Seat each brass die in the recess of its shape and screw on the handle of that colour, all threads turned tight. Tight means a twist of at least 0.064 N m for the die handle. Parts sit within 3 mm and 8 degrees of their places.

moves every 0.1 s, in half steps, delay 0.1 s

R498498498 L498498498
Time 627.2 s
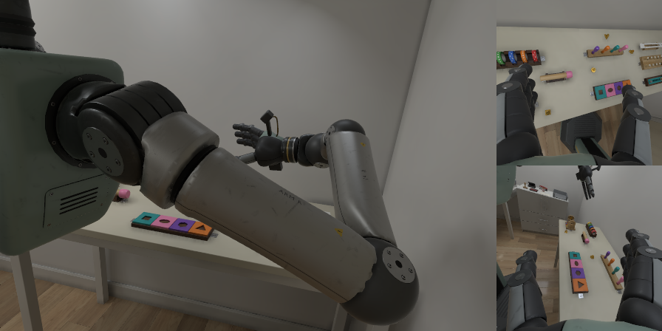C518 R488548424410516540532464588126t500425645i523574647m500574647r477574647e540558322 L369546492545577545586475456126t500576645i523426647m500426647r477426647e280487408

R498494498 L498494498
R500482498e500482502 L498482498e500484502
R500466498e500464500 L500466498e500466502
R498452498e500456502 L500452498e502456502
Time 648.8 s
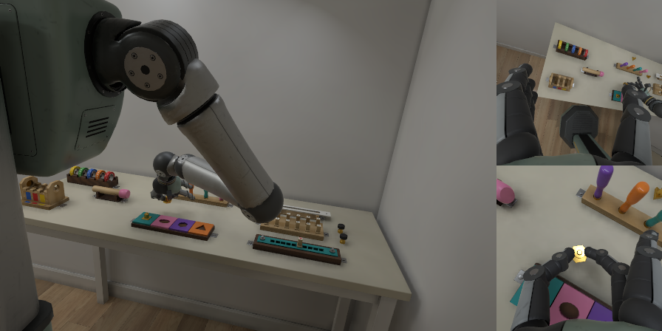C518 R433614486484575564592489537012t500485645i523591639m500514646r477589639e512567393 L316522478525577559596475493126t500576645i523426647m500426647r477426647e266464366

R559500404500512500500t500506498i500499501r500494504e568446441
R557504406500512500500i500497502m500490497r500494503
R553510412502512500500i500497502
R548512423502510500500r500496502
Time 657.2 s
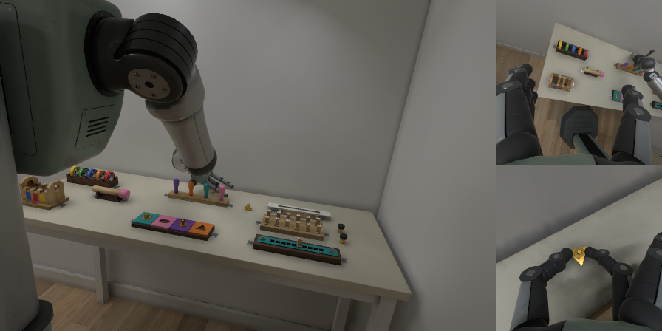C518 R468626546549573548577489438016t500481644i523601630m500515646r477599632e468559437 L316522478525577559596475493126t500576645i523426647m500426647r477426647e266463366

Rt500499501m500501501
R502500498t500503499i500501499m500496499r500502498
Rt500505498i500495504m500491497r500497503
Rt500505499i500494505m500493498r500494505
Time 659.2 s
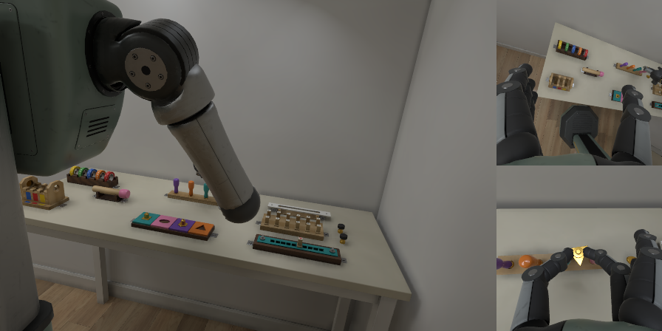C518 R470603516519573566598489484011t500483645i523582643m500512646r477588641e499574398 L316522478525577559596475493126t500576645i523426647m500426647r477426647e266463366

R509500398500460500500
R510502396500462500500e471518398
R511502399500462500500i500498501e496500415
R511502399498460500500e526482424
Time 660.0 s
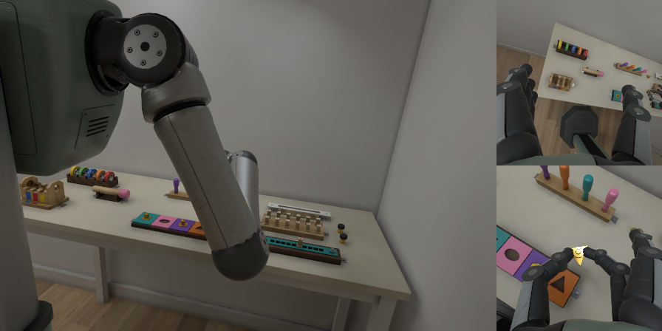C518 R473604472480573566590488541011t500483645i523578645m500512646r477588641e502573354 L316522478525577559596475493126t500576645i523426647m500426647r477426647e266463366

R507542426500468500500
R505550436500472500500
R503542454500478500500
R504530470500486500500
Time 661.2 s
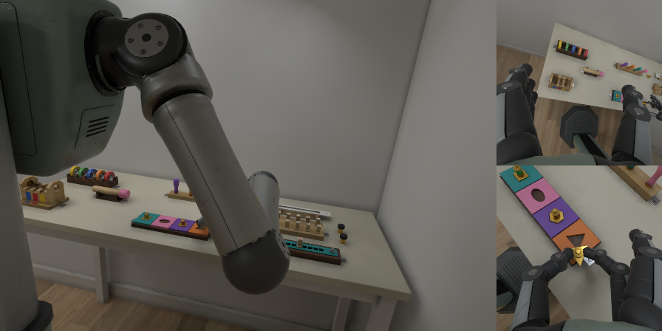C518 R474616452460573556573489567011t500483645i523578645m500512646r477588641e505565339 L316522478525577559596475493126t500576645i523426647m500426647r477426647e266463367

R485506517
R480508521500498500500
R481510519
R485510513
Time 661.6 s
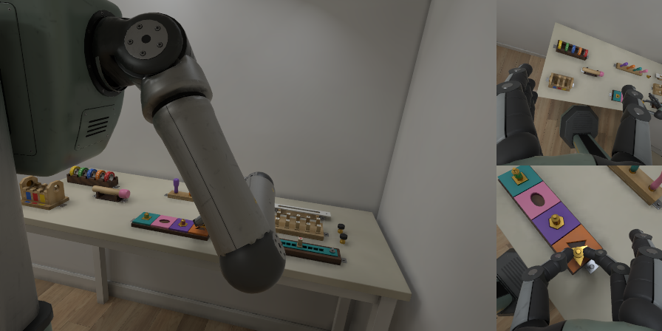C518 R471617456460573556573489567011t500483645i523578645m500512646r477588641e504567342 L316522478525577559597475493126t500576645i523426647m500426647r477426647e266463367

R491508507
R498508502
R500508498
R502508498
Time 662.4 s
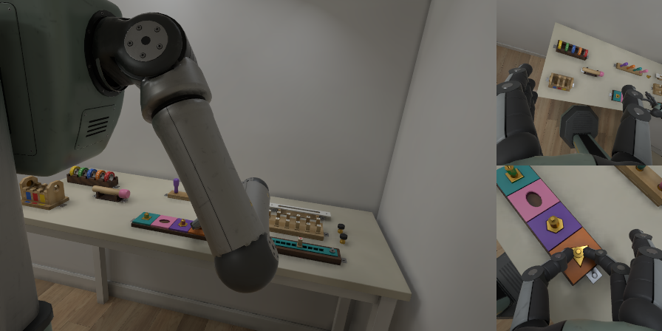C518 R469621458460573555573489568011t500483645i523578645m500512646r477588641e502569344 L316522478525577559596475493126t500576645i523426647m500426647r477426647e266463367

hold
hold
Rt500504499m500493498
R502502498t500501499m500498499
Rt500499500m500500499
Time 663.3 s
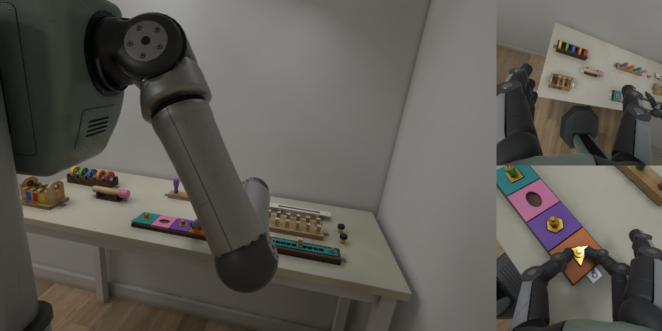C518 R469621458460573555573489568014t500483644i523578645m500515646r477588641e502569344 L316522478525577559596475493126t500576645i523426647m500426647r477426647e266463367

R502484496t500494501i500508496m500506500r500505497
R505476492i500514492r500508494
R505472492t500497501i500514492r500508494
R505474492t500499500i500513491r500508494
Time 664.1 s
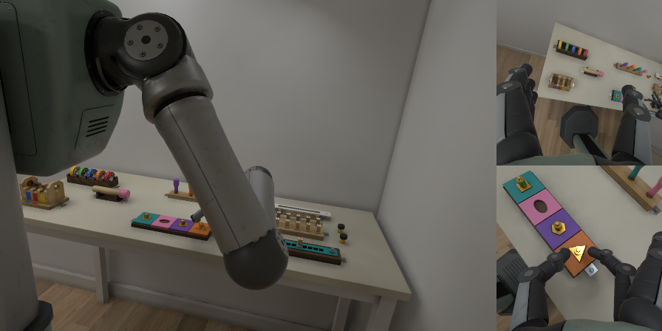C518 R470614456460573555573489568025t500478645i523601631m500520646r477598633e506567343 L316522478525577559596475493126t500576645i523426647m500426647r477426647e266463367

hold
R502498498
R502490498
R500480498
R500464500
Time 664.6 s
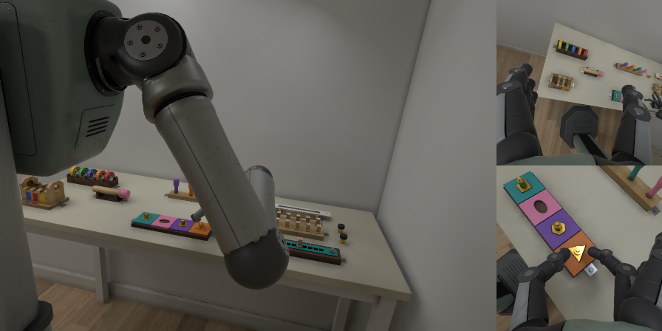C518 R470613456460573555573489568025t500478645i523602629m500520646r477598633e506567343 L316522478525577559596475493126t500576645i523426647m500426647r477426647e266463367

R500448502
R501442508
R503442512
R503454514
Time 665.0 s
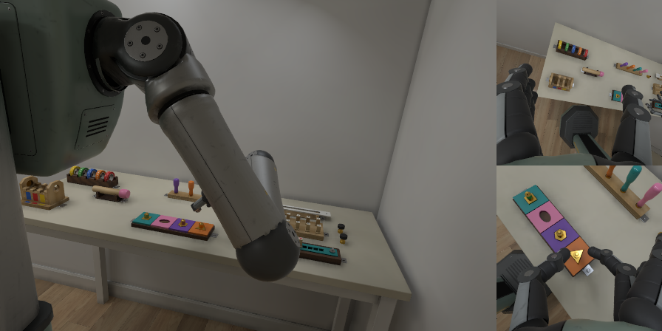C518 R470603457460573555573489568025t500478645i523602629m500520646r477599633e511564346 L316522478525577559596475493126t500576645i523426647m500426647r477426647e266463367

R503470512
R502484506
hold
hold
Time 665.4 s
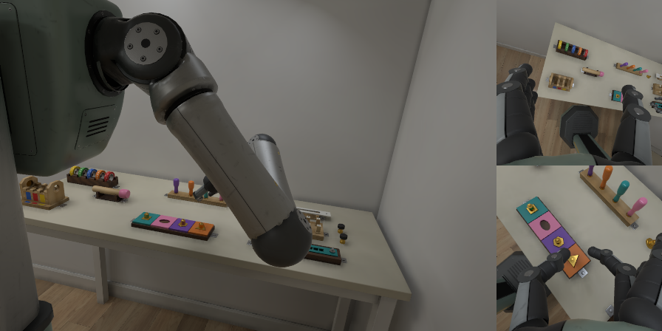C518 R471596460460573555573489568025t500478645i523602629m500520646r477599633e516562351 L316522478525577559597475493126t500576645i523426647m500426647r477426647e266463367

R500500498
hold
R500500500
R496500502
R492500505500496502500
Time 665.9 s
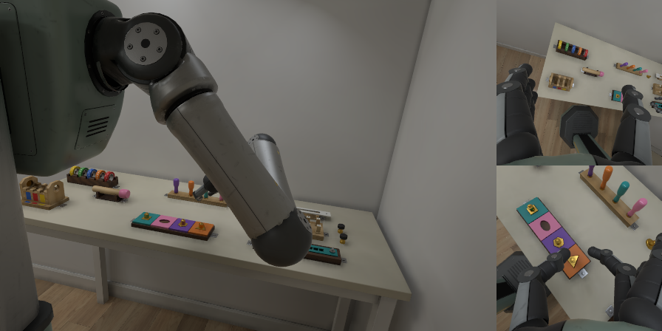C518 R471597460460573555573489568025t500478645i523602629m500520646r477599633e516562352 L316522478525577559596475493126t500576645i523426647m500426647r477426647e266463367

R487500511500494502500
R485500515500494502500
R481500519500492504500
R476502522500490506500
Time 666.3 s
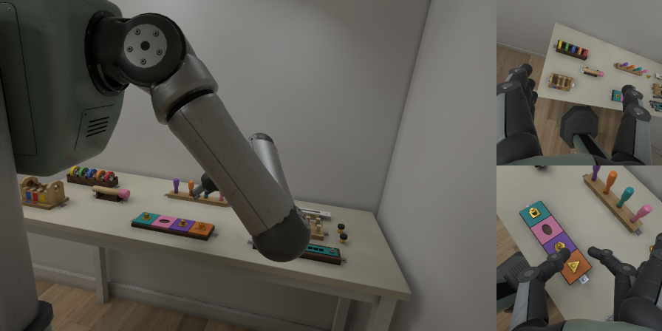C518 R467597463456572553570490571025t500478645i523602629m500520646r477599633e517563356 L316522478525577559597475493126t500576645i523426647m500426647r477426647e266463367

R472502524500488504500e509502545
R470502526500486504500e512498549
R470500528500484504500e512496555
R472502530498484502500e510496559
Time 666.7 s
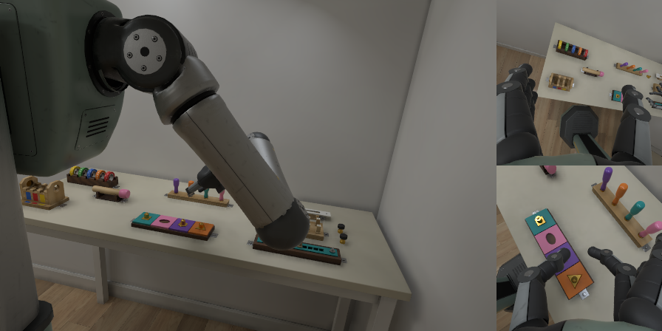C518 R461598469449571548563493577025t500478645i523602629m500520646r477599633e518564365 L316522478525577559597475493126t500576645i523426647m500426647r477426647e266463367

R474502530498484502500e511492563
R476502530496484500500e513486565
R480502531496484498500e513482569
R484502533496484498500e513476569
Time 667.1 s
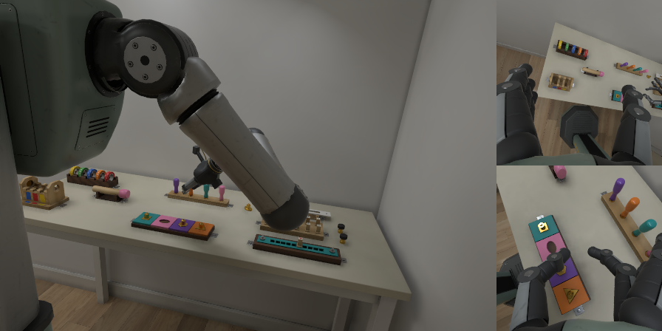C518 R455598476443572540553495585025t500478645i523602629m500520646r477599633e521562379 L316522478525577559597475493126t500576645i523426647m500426647r477426647e266464366

R490502531494484496500e513472567
R498502532494484494500e513466569
R506502530495486492500e513462565
R516500531495490492500e514456561
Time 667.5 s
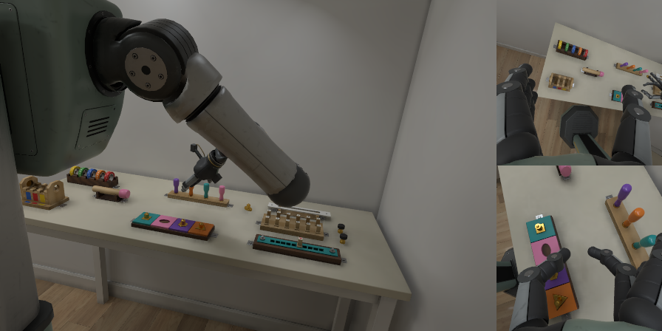C518 R453600483442576530542497591025t500478645i523602629m500520646r477599633e523556394 L316522478525577559597475493126t500576645i523426647m500426647r477426647e266463366

R526498532495492490500e514452559
R534498533493492487500e512450557
R544496533493494487500e512446553
R552492532495496486500e513444547
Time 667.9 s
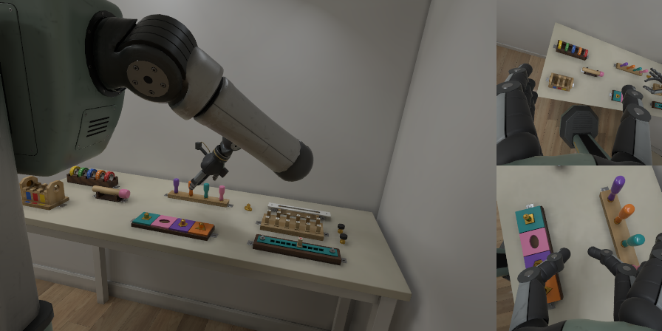C518 R459600490447582522536498593025t500478645i523602629m500520646r477599633e526546406 L316522478525577559597475493126t500576645i523426647m500426647r477426647e266463366

R560488530495498486500e511444541
R564484529495502486500e509444537
R568480529495504486500e510442531
R574476527495506486500e510442527
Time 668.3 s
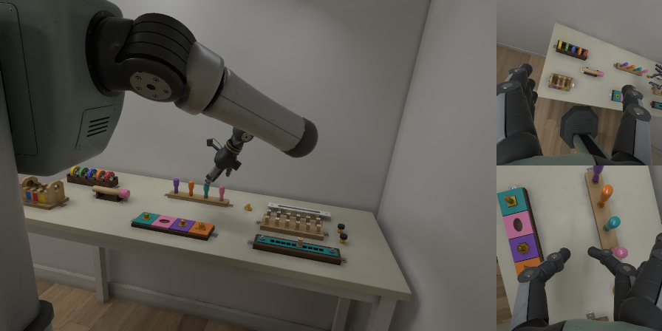C518 R472598497455588518536499593025t500478645i523602629m500520646r477599633e529534415 L316522478525577559597475493126t500576645i523426647m500426647r477426647e266463366

R575474523497506488500e509446521
R575472519497508488500e507452517
R571472517497508490500e505454514
R569472515497508490500e503458512
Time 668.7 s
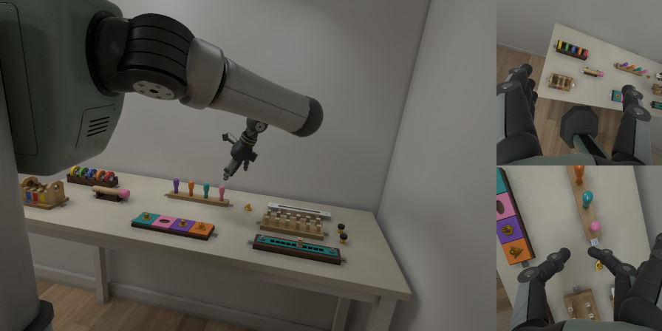C518 R489593503465592518540498592025t500478645i523602629m500520646r477599633e531522419 L316522478525577559597475493126t500576645i523426647m500426647r477426647e266463366

R563470513499508492500e506458506
R560470508499508492500e506460506
R554472506501508492500e506466502
R546476503500508494500e504474502
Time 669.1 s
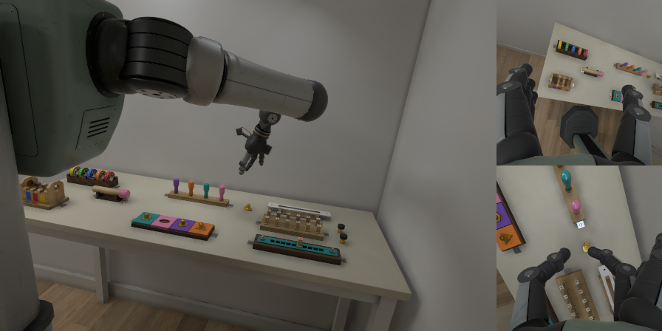C518 R502587506471594518545497589025t500478645i523602629m500520646r477599633e533513421 L316522478525577559597475493126t500576645i523426647m500426647r477426647e266464366

R538480503500506496500e500484504
R530484500500504496500e500488504
R518490499e500490502
R510494499500502498500e500494504
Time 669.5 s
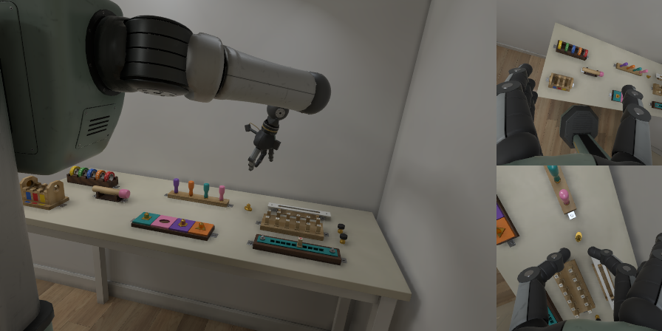C518 R510583507475595520549495587025t500478645i523602629m500520646r477599633e534508420 L316522478525577559597475493126t500576645i523426647m500426647r477426647e266463366

R504496498
hold
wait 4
R498496498
hold
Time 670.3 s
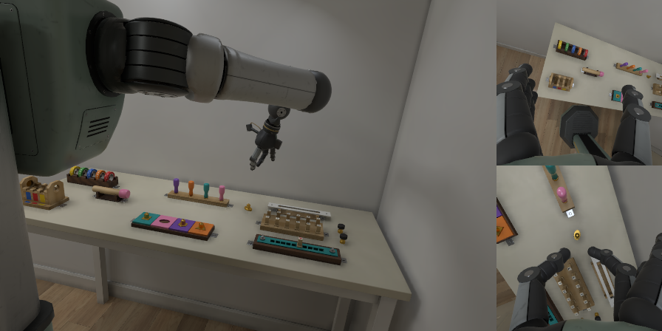C518 R511583507476595520549495587025t500478645i523602629m500520646r477599633e534508420 L316522478525577559597475493126t500576645i523426647m500426647r477426647e266463366

R498498498
hold
hold
R500510498
R498524498e497502508
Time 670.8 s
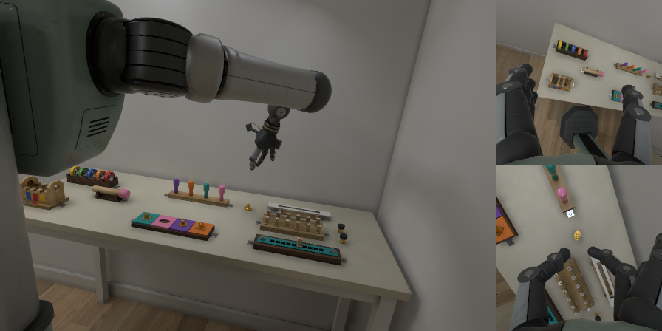C518 R511583507476595520549495587025t500478645i523602629m500520646r477599633e534508420 L316522478525577559597475493126t500576645i523426647m500426647r477426647e266463366

R498546500e495504508
R498560502
R498572500
R496574500
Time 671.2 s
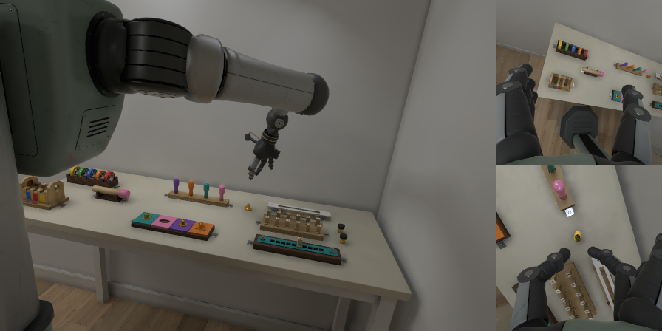C518 R510594507476595519549495587025t500478645i523602629m500520646r477599633e533510421 L316522478525577559597475493126t500576645i523426647m500426647r477426647e266464366

R498576500
R498574500
R498564500
R498552498
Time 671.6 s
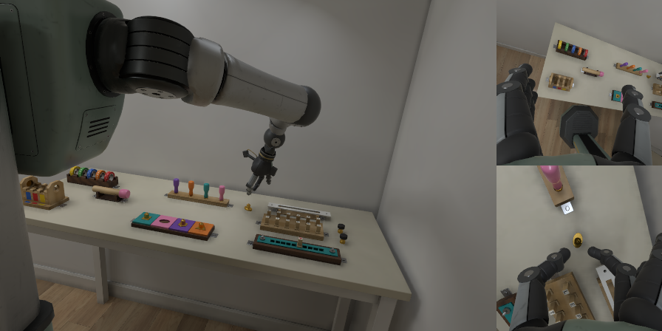C518 R510611508475595519549495587025t500478645i523602629m500520646r477599633e530517423 L316522478525577559597475493126t500576645i523426647m500426647r477426647e266464366

R498536498
R500522498
R500508498
R500502498
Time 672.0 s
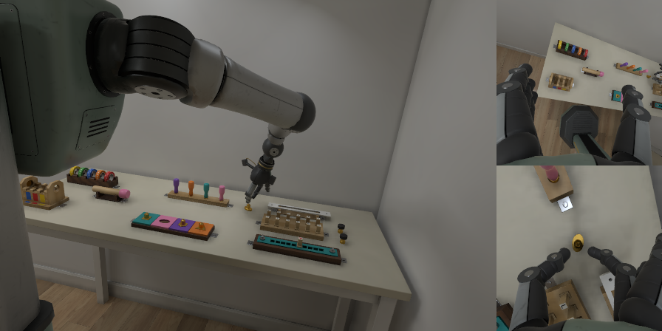C518 R510618508475595520549495587025t500478645i523602629m500520646r477599633e528521425 L316522478525577559597475493126t500576645i523426647m500426647r477426647e266464366

hold
hold
R498502498t500503500m500497500r500504496
R496508500t500501500m500498500
R492518501t500505499i500497503m500493498r500502498
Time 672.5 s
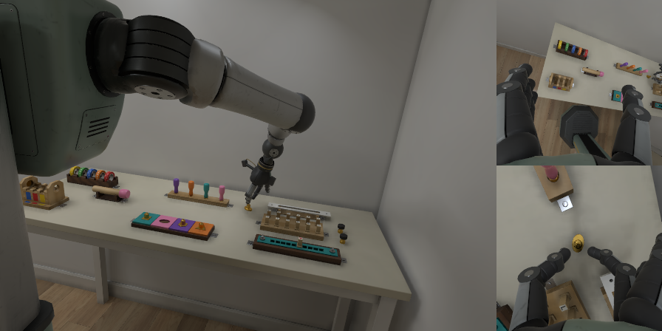C518 R509619508475595520549495587023t500478645i523602629m500519646r477598633e528522425 L316522478525577559597475493126t500576645i523426647m500426647r477426647e266464366

R492524503t500502500i500501500m500498500r500504496
R494524502m500499500
R498522498t500504499i500499501m500495499r500503498
R498516498t500499500i500501499m500501500r500505496
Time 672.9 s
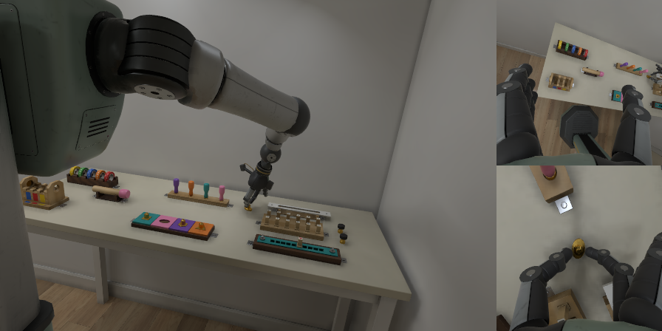C518 R508624509475595519549495587018t500481645i523602630m500516646r477598633e525524426 L316522478525577559597475493126t500576645i523426647m500426647r477426647e266464366

R500508498t500503499i500500499m500497499r500504497
Rt500505499i500497502m500493498r500499501
Ri500493505r500493505
Rt500505499i500494505
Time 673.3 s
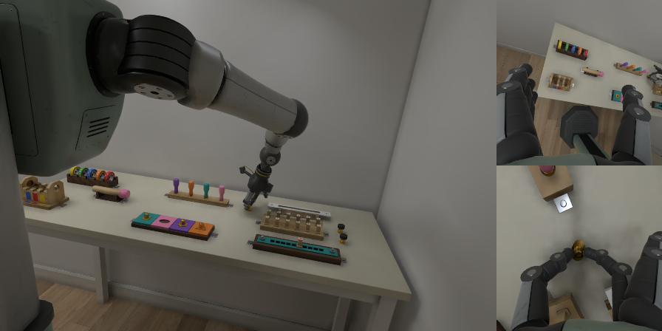C518 R508626509475595520549495587012t500483644i523597634m500513645r477600631e524525427 L316522478525577559597475493126t500576645i523426647m500426647r477426647e266464366

R500500498i500496503m500493498r500494505
Rt500505499i500498501r500493504
Ri500498501r500493504
Ri500497502r500493504
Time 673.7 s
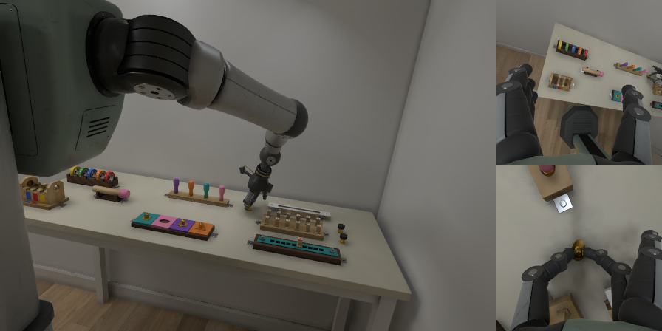C518 R508626509475595520549495587011t500484644i523590639m500513645r477591638e524525427 L316522478525577559597475493126t500576645i523426647m500426647r477426647e266464366

Rt500505498i500495503r500493504
Rr500493504
R500498498r500493504
R498488496i500497501m500492497r500494503e504488504
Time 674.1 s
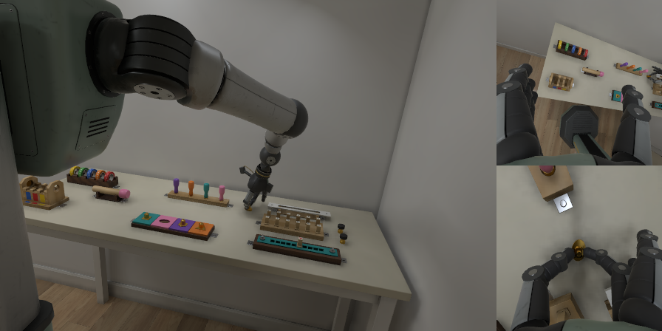C518 R508626509475595520549495587011t500484644i523586642m500513645r477583643e524525427 L316522478525577559597475493126t500576645i523426647m500426647r477426647e266464366

R492476493500498500500
R481454487500494500500i500497501
R468438478500488500500i500496502
R452432468500484500500i500495502
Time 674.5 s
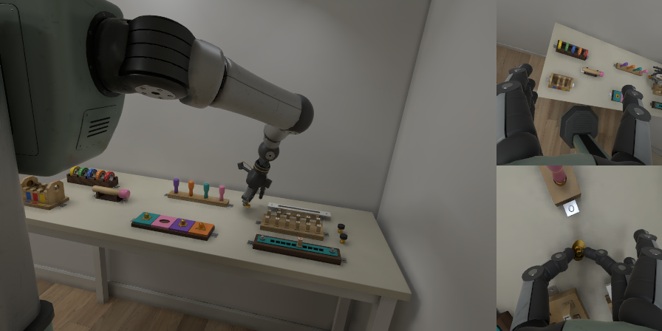C518 R505619507475595519546495588011t500484644i523582643m500513646r477578645e527522425 L316522478525577559597475493126t500576645i523426647m500426647r477426647e266464366

R439440457500482500500
R427460451500480500500
R422478448498480500500
R418492446498480502500
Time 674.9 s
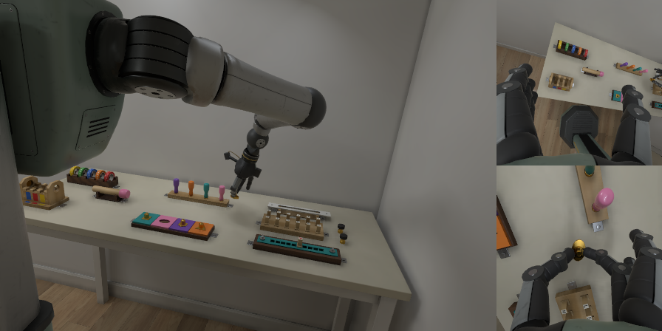C518 R491609497473595515534494594011t500484644i523578645m500513646r477578645e532518420 L316522478525577559597475493126t500576645i523426647m500426647r477426647e266463366

R414496444500478502500
R414500442500478500500e500502498
R416500442500480500500e496502506
R414498442500480500500e491506511
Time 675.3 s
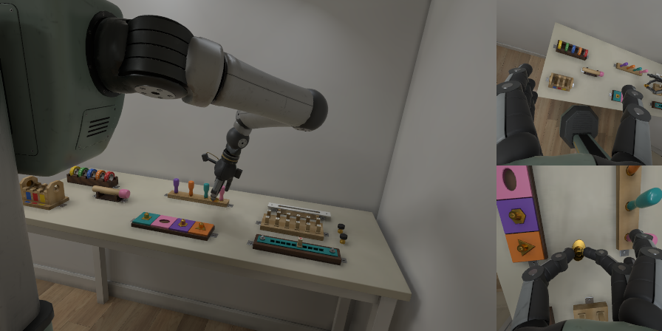C518 R473608485471595511519495598011t500484644i523577645m500513646r477578645e533518418 L316522478525577559597475493126t500576645i523426647m500426647r477426647e266463366

R416502442498480502500
R418506446498480502500
R425514450500482500500
R431524453500484500500
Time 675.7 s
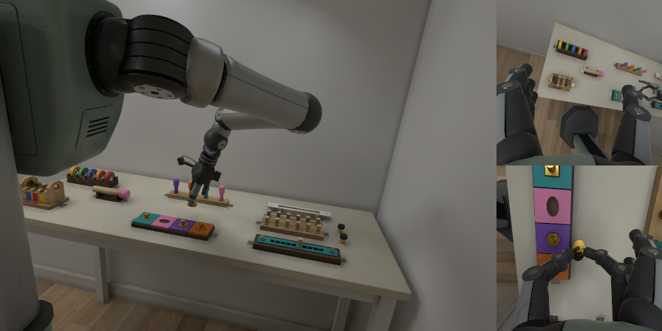C518 R455609474469595506504495600011t500484644i523577645m500513646r477578645e531521421 L316522478525577559597475493126t500576645i523426647m500426647r477426647e266463366

R441530458500486500500
R460526471500490502500
R473518480500494502500
R491508491
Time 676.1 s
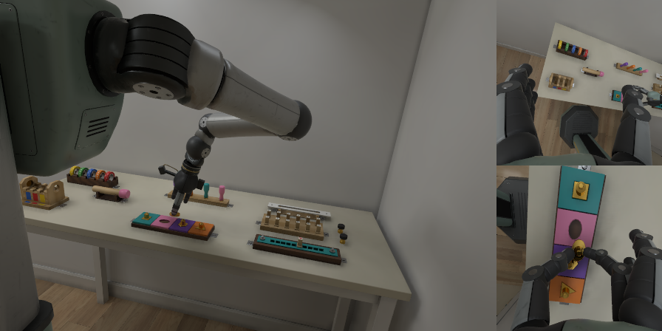C518 R444615466469595503495495600011t500484644i523577645m500513646r477578645e526526424 L316522478525577559596475493126t500576645i523426647m500426647r477426647e266463366

hold
hold
R500498498
hold
R494500498
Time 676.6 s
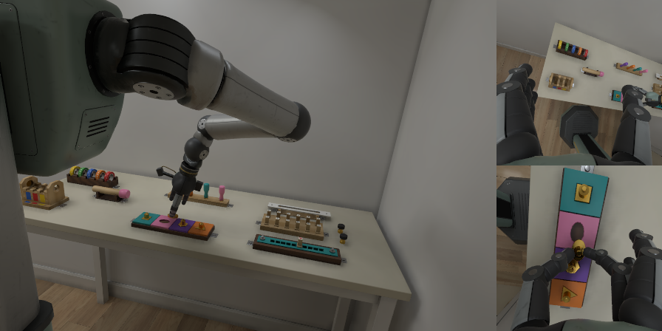C518 R443616465468595503495495600011t500484644i523577645m500513646r477578645e526527424 L316522478525577559596475493126t500576645i523426647m500426647r477426647e266463366

R488502499
R478506498
R472508498500502498500
R474508496e483506517
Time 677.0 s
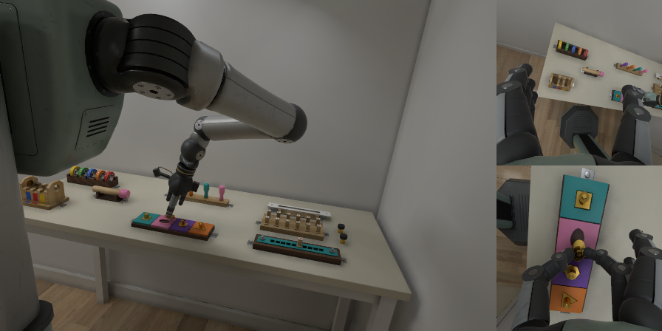C518 R440617465469595503495495600011t500484644i523577645m500513646r477578645e524528426 L316522478525577559597475493126t500576645i523426647m500426647r477426647e266463366

R480508497500502500500e487504513
R490508497
R498508498
R502508498
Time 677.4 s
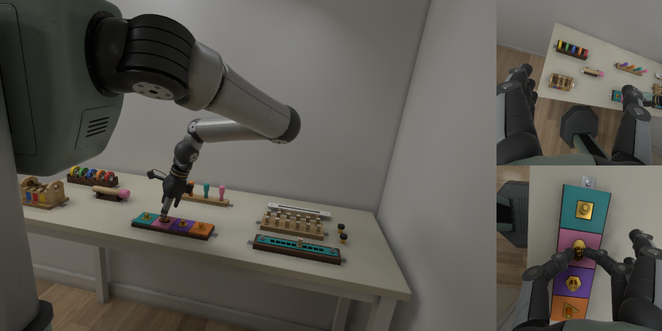C518 R436619465469595503496495600011t500484644i523577645m500513646r477578645e521530429 L316522478525577559596475493126t500576645i523426647m500426647r477426647e266464366

R502508498
R502506498
R500506498
R500506498
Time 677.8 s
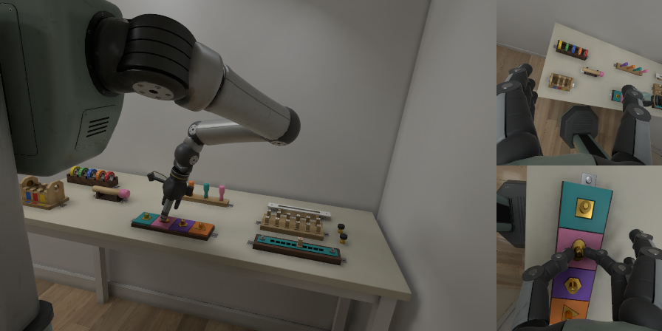C518 R436621465469595503496495600011t500484644i523577645m500513645r477578645e521531428 L316522478525577559596475493126t500576645i523426647m500426647r477426647e266463366

hold
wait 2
Rt500502499m500496499
Rt500501500m500500501
R498498498t500499500m500501500
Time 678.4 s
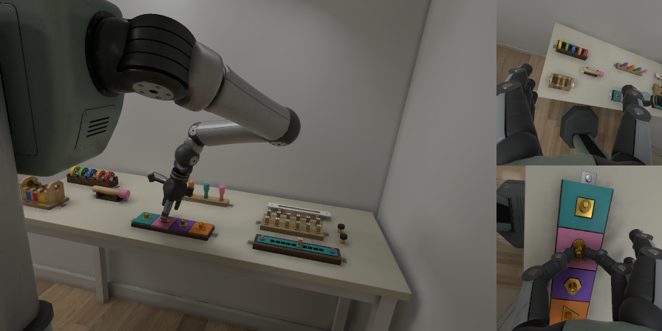C518 R436621465469595503496495600011t500484644i523577645m500513645r477578645e521531428 L316522478525577559596475493126t500576645i523426647m500426647r477426647e266463366

hold
R500496498t500499500m500501499
R502494498t500499500
R502488498t500496500m500504500
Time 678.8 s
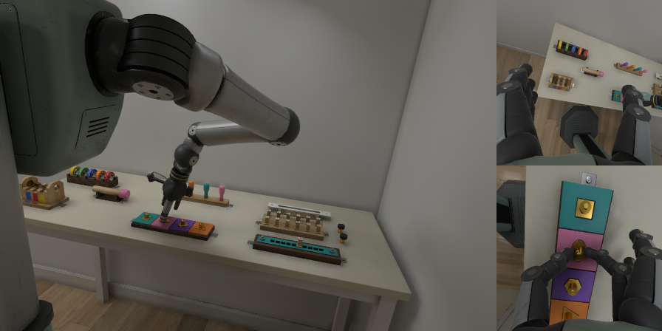C518 R436621465469595503496495600014t500483644i523577645m500514645r477578645e521531428 L316522478525577559596475493126t500576645i523426647m500426647r477426647e266464366

R504482498
R506476498i500509495m500504501r500509495
R508470499t500498500i500517491m500503501r500514492
R508462497t500498500m500503501r500514492
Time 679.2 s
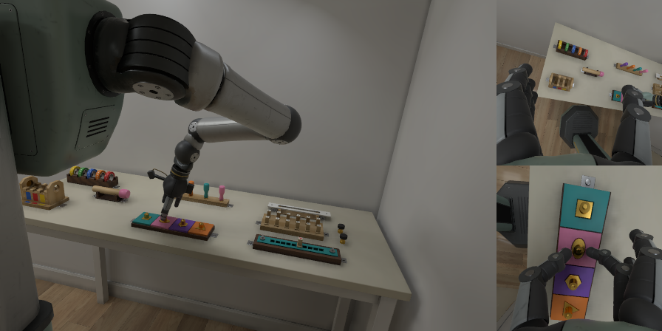C518 R437618465469595503496495600021t500479644i523579644m500518646r477579644e521529428 L316522478525577559596475493126t500576645i523426647m500426647r477426647e266463366

R508454497i500512492r500513492
R506444496i500510492r500510492
R502440498r500509493
R500450498i500506495e506472506
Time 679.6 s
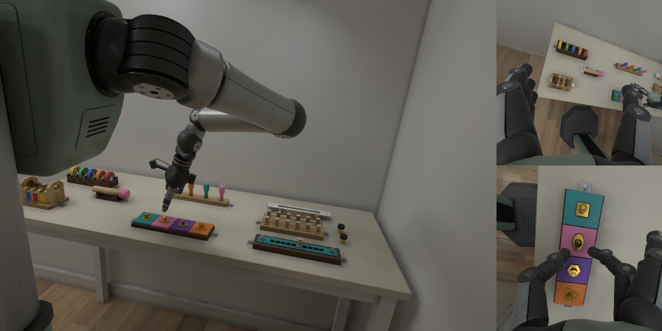C518 R438608465469595503496495600025t500478644i523596634m500520646r477597634e524525428 L316522478525577559596475493126t500576645i523426647m500426647r477426647e266463366

R500466498e504478506
R500482498500500500500
hold
hold
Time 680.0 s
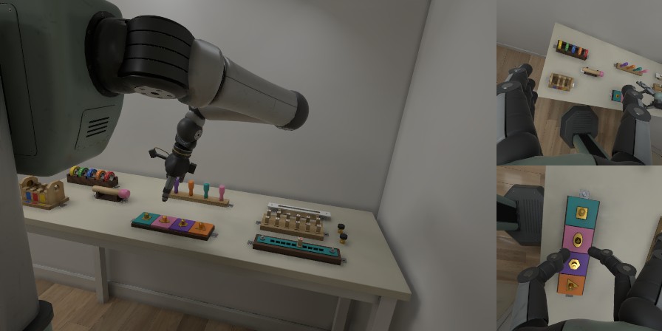C518 R438601465469595504496495600025t500477644i523602629m500521646r477603629e525521429 L316522478525577559596475493126t500576645i523426647m500426647r477426647e266464366

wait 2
Rt500499501m500501500
Rt500492503i500497503m500508502r500496503
Rt500477505i500488509m500522504r500488509
Rt500458503i500478515m500539503r500479514
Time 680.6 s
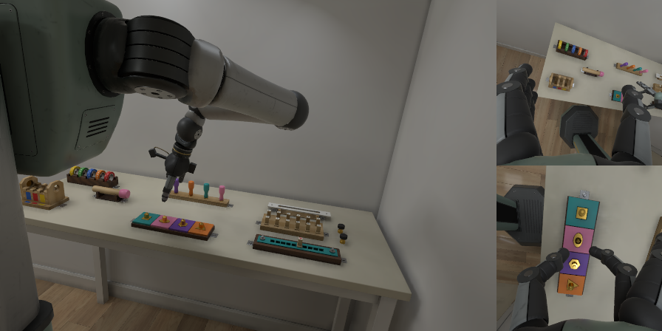C518 R438600465469595503496495600033t500474646i523601630m500525648r477600632e525521429 L316522478525577559596475493126t500576645i523426647m500426647r477426647e266464366

Rt500458499i500479513m500541499r500477513
Rt500466495i500482509r500482509
Rm500518496
hold
